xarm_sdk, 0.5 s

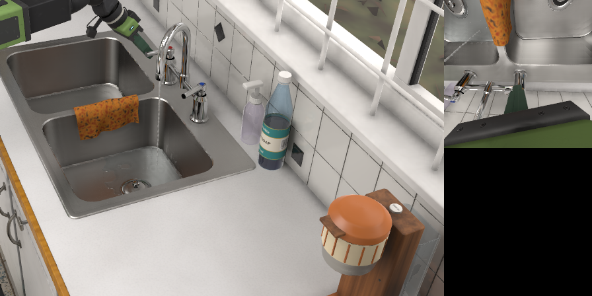R 799 178 281, 60 -10 -79, -11 97 -21, 0. Camera 105 -1394 1283, 42 67 -61, 88 -47 9
arm.set_servo_cartesian([799.2, 178.2, 281.4, -165.3, 35.2, -165.0])
arm.set_gripper_position(0)

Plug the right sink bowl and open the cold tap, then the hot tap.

arm.set_servo_cartesian([802.3, 150.1, 281.5, -165.2, 34.8, -165.3])
